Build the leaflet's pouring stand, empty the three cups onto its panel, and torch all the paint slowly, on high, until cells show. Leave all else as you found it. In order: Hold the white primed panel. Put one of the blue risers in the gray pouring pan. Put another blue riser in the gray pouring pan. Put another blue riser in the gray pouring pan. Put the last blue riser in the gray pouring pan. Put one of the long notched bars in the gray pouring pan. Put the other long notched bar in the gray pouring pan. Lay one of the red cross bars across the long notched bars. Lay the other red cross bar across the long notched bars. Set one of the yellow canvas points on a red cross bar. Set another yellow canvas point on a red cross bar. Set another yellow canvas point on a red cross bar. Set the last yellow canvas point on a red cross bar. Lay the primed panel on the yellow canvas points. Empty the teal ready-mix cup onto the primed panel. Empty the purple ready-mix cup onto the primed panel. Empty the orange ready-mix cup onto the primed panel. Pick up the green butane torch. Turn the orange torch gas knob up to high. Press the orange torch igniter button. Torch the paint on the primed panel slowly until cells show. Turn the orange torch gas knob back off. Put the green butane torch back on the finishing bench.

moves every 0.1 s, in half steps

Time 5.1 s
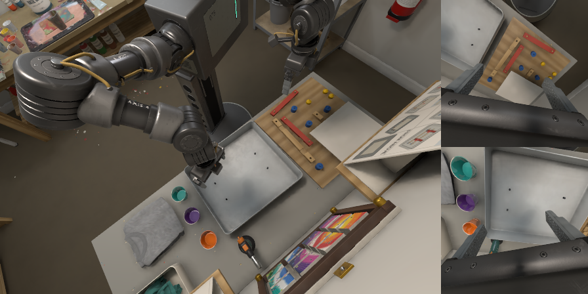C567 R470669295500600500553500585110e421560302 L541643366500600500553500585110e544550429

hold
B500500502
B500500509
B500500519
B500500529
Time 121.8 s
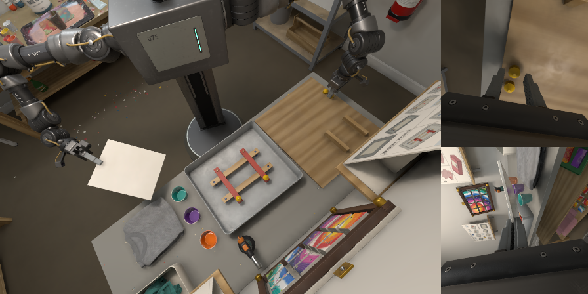C567 R350680309584531455468595507003e282609384 L608722403500600500421500439036e594619452

L500528502
hold
L500504500
hold
L500500500500500500464
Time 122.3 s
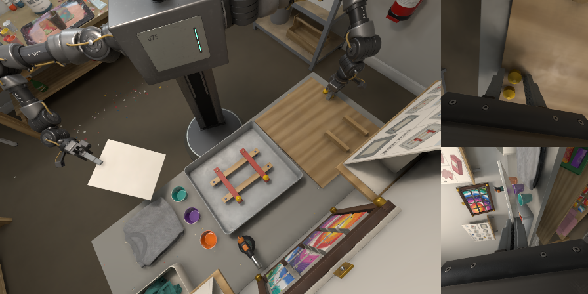C567 R350680309584531455468595507003e282609384 L608726403500600500421500439036e594619449

hold
hold
hold
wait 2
L500492500
L500476500
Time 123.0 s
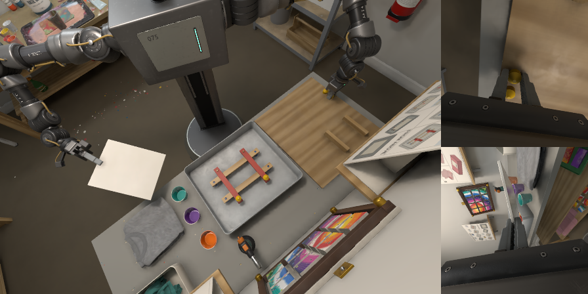C567 R350680309584531455468595507003e282609384 L608726403500600500421500439023e594619450

L500456500
L498440500
L480442490
L452458468
L428474448
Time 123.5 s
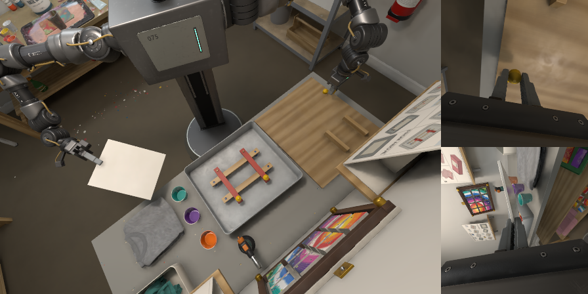C567 R350680309584531455468595507003e282609384 L605714401500600499421500439023e593618454

L416484438
L410488436
L408488436
L408488436
L410488436
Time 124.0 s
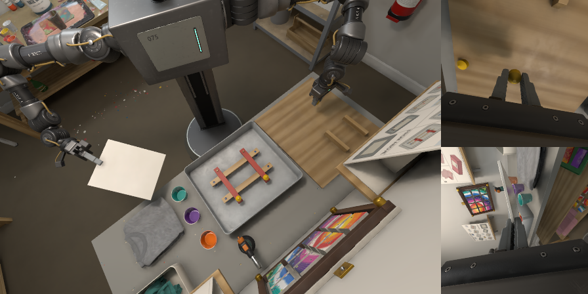C567 R350680309584531455468595507003e282609384 L580709383500600500421500439023e597617436

L410488436
L410486436e498488386
L410486436
L410486436
L408488436
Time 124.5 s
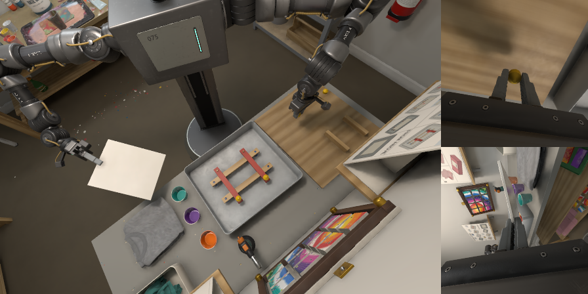C567 R350680309584531455468595507003e282609384 L559706368500600500421500439023e595614407

L408488436e460484376
L408488438e448470374
L408490442e438474380
L404492446e434482388
L400496454
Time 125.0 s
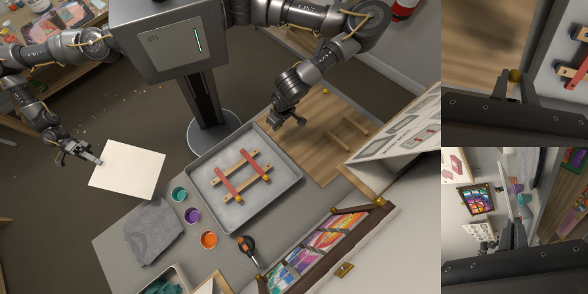C567 R350680309584531455468595507003e282609384 L532703351500600500421500439023e581609375

L398498456
L400502458
L400504454
L402508450
L402510444e408508432
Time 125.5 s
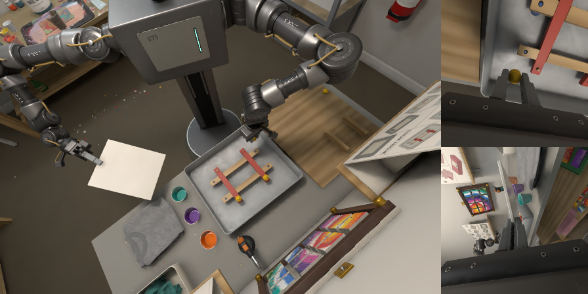C567 R350680309584531455468595507003e282609384 L505704338500600500421500439023e559611351

L406512442e406506440
L406512442
L406512442
L408512444
L410512444
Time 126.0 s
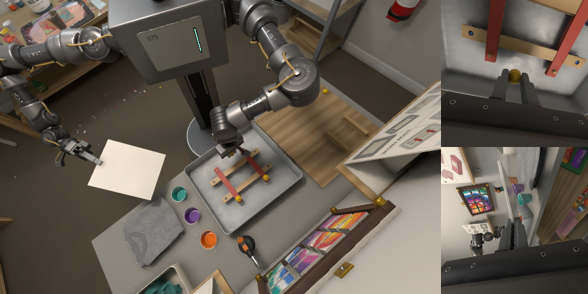C567 R350680309584531455468595507003e282609384 L483707324500600500421500439023e534614337

L418512448
L428510454
L448506466
L466504478
L484502490
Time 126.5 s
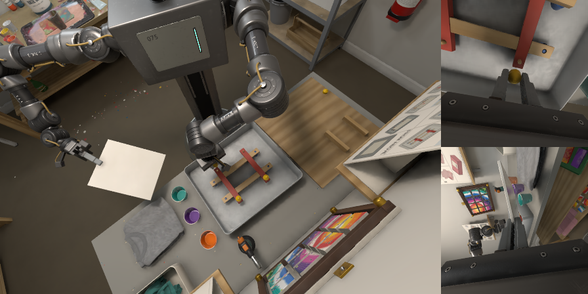C567 R350680309584531455468595507003e282609384 L464710312500600500421500439023e516616333

L494500496
hold
hold
hold
L508506492
L514514482
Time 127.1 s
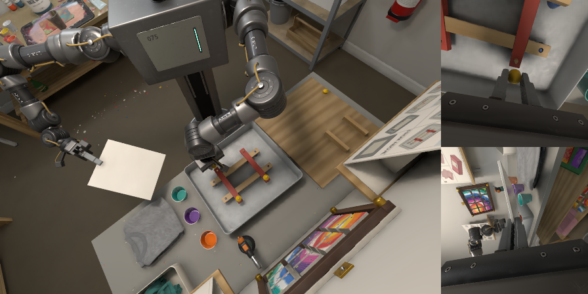C567 R350680309584531455468595507003e282609384 L463710311500600500421500439023e515617333

L516520482
L512522488
L506524494
L502524498e492510498
L500522500
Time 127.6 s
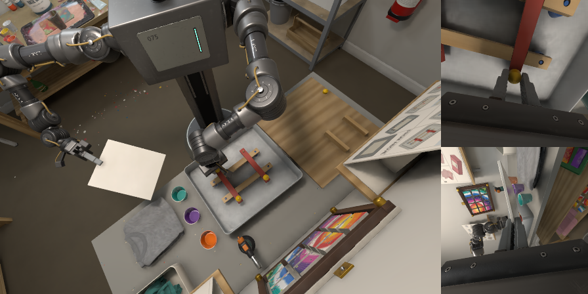C567 R350680309584531455468595507003e282609384 L466716308500600500421500439023e514620333

L500518500
L500510502
hold
hold
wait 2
L500500500500498500513
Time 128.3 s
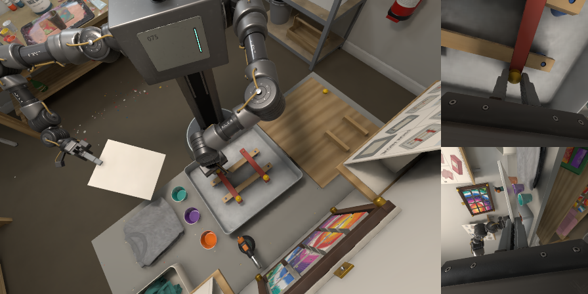C567 R350680309584531455468595507003e282609384 L466718308500600500421500439023e514622333

hold
L500500500500500500500
hold
L500492500
L500476500
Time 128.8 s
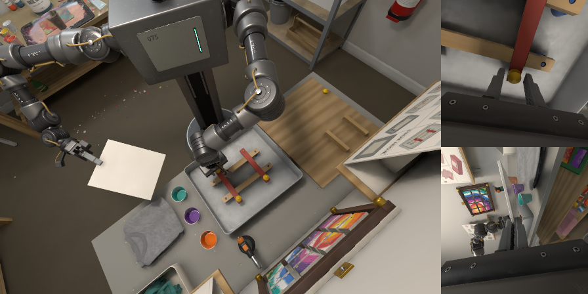C567 R350680309584531455468595507003e282609384 L466718308500600500421500438036e514621333

L514456510500498500500
L536442526500496500500
Re500500498 L560450544500492500500e572450514
L578470558500488500500e584454520
L590484566502486500500e594470528
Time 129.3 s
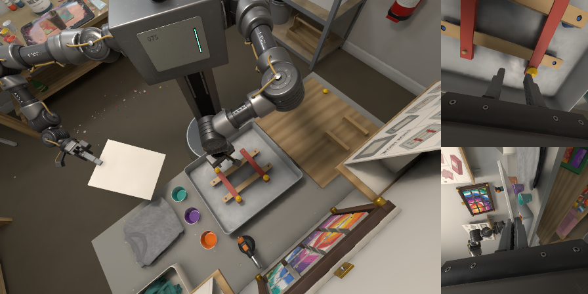C567 R350680309584531455468595507003e282608384 L474707315500600499424500435036e528611336

L592490568502486500500e596484534
L594490570502488500500e600490542
L592490568502488500500e598492548
L592492568502486500500e594494554
L594492566500486500500e594490562
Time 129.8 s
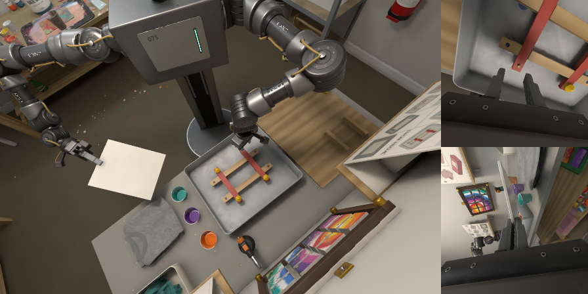C567 R350680309584531455468595507003e282609384 L501704334500600500433500425036e553608347

L596492562500488500500
L598494554500488500500
L602498548502486500500
L606502544502486500500
L604504546500486498500e578498600
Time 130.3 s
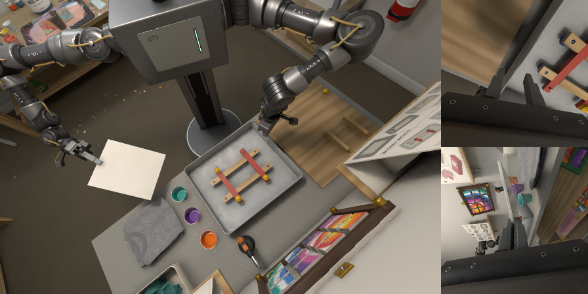C567 R350680309584531455468595507003e282609384 L527703348499600500443500418036e577608369

L602506550500488498500
L598508554500488500500
L596512558502486500500
L592514562500486498500
L590516568500488498500
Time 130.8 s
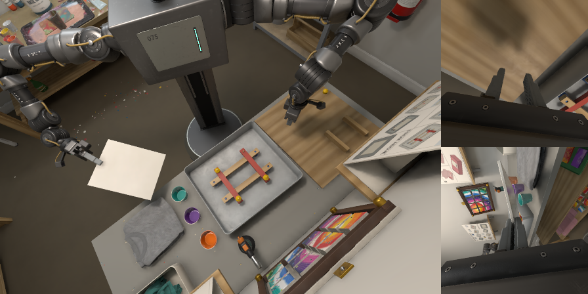C567 R350680309584531455468595507003e282608384 L553706363500600500453500412036e593610400

L586516572500488500500
L584514576500486500500
L580514578500486500500
L580514580500486500500
L580514580500486498500
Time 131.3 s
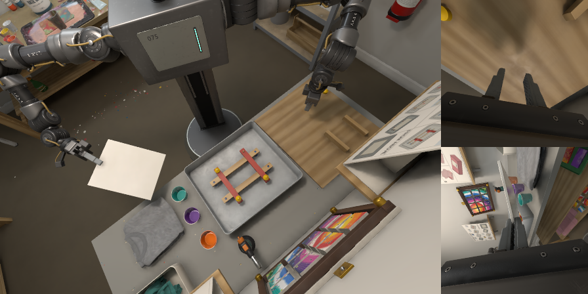C567 R350680309584531455468595507003e282608384 L572709381499600500463500407036e597616434

L580514578500488498500
L578514578500488500500
L578514578500486500500
L574514572502488498500e478514570
L562512560502490498500e484506548
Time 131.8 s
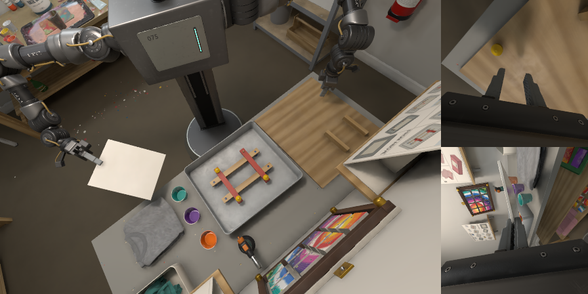C567 R350680309584531455468595507003e282608384 L595713403500600500475500403036e592619458

L546508544500492500500e488496534
L530506530
L516502516500498498500
L506500506
L502500500
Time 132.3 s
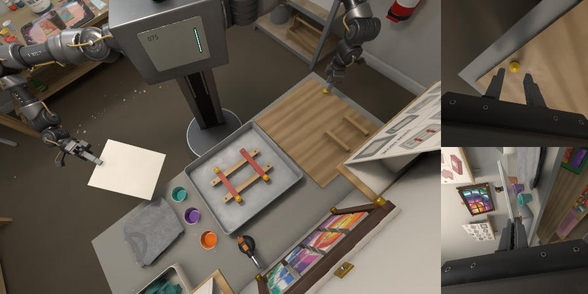C567 R350680309584531455468595507003e282608384 L602715411500600500479500402036e590619463

hold
hold
L500514500
L500530502
L500540500
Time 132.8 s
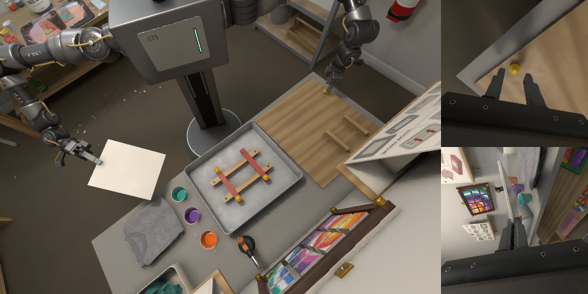C567 R350680309584531455468595507003e282608384 L602718411500600500479500402036e590619462

L500544500
L500538500
L500526500
L500514500
hold
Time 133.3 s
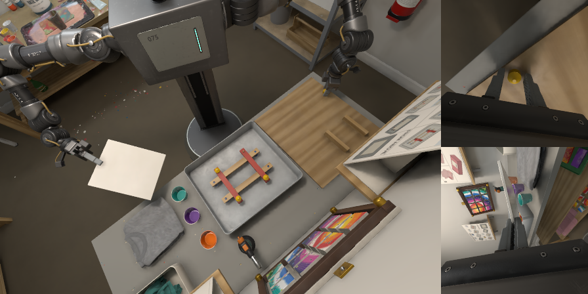C567 R350680309584531455468595507003e282608384 L602726411500600500479500402036e592619458

hold
L500498500500500500464
hold
hold
hold
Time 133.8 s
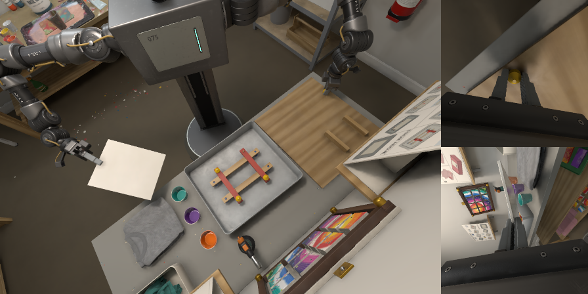C567 R350680309584531455468595507003e282608384 L602726411500600500479500402023e592619458

L500498500
L500484500
L496466498
L480448482500504500500
L460440462500508500500
